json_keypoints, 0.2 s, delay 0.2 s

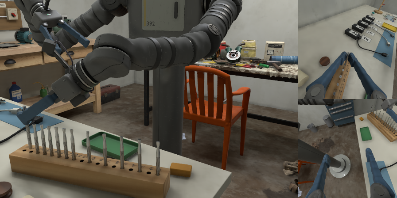R 386 -239 252, 5 75 -66, 98 -16 -12, 124. L 747 -111 140, 23 -79 -56, -96 -28 1, 6. Camera 1197 368 367, -89 -35 -30, -36 93 0
{"right": {"points": [380.8, -328.1, 331.3, 315.8, -226.8, 260.0, 456.9, -250.3, 243.4]}, "left": {"points": [719.6, -15.8, 207.2, 734.3, -114.8, 139.7, 759.7, -107.5, 139.6]}}

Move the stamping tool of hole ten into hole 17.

{"right": {"points": [380.8, -328.1, 331.3, 315.8, -226.8, 259.9, 456.9, -250.3, 243.3]}, "left": {"points": [720.0, -16.8, 202.9, 737.6, -114.9, 135.3, 757.1, -109.2, 135.2]}}
